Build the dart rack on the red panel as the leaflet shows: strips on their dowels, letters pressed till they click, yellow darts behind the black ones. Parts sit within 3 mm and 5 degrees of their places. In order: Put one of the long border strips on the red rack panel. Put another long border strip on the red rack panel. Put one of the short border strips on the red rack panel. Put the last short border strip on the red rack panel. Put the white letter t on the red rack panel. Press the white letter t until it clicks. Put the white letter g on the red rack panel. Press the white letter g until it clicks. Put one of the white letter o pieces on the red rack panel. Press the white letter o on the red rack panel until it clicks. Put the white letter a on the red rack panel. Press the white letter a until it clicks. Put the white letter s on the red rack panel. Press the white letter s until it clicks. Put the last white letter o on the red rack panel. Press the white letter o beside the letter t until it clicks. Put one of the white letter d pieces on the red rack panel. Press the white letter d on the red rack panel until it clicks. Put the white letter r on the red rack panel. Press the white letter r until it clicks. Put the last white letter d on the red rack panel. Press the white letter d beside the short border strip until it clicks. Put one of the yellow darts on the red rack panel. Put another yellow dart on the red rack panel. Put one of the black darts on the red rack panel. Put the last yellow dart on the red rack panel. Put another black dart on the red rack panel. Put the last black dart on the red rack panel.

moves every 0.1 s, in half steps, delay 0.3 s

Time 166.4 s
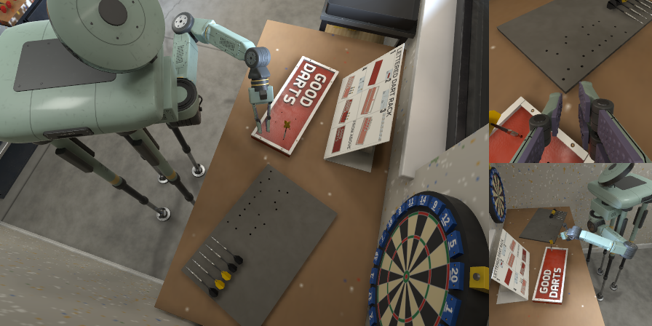C568 R512734377508568427401499489018e436713481

R555526379545512499500
R550522382542510498500e652438347
R544518388537508496500e646500357
R525514382537508496500e637532351
R504512373538508495500e622542331
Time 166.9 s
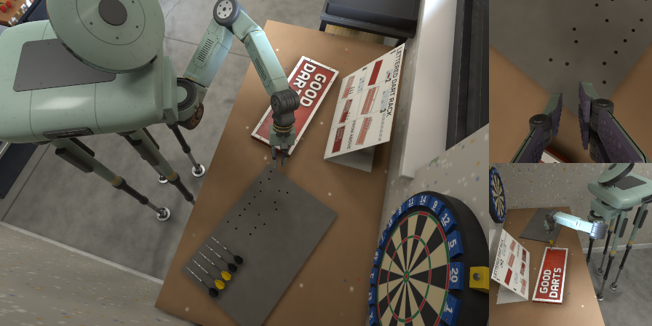C568 R526741345499591460400499501018e483675455

R471504375537500496500e596546328
R442494381535490497500e572548327
R423486396530474497500e547548338
R409484404527456499500e520528344
R408484414518444499500e494494371
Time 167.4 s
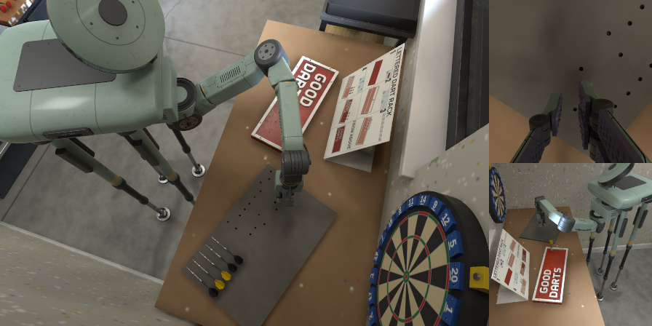C568 R526744314498600492400499504018e516682413

R410482417507440501500e479476398
R412482418500440500500e481494410
R411482416498438501500e479502411
R407488416498440501500e470494411
R401496415500444500500e468508408
